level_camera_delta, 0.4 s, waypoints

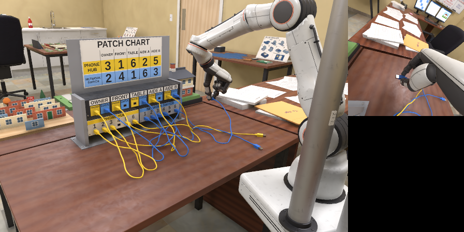R 198 369 1252, -9 98 19, 92 1 38, 0, tips 21 51 176, 28 79 179, 9 64 89, -14 61 79, -32 60 72. Base. Camera 508, 1 36 93, 100 -2 0

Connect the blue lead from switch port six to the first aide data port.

R437452427499483499500t507538484i502460479m500500500r500500500l501500500
